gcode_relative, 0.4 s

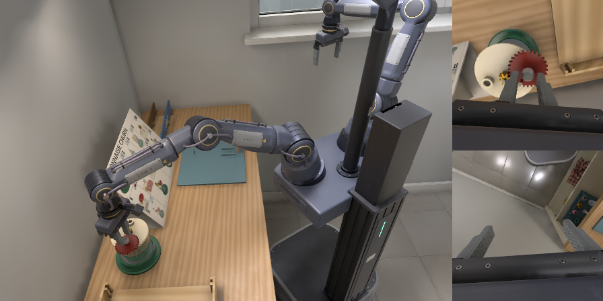R 381 -230 338, 0 0 -100, 0 100 0, 110. L 100 815 170, 0 0 -100, -66 75 0, 28. Base. Camera -600 794 1001, 68 -34 -65, -50 -86 -7

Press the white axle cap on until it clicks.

T2 G91 G1 X0.0 Y0.4 Z1.0 A0.0 B0.0 C0.0 S0.0
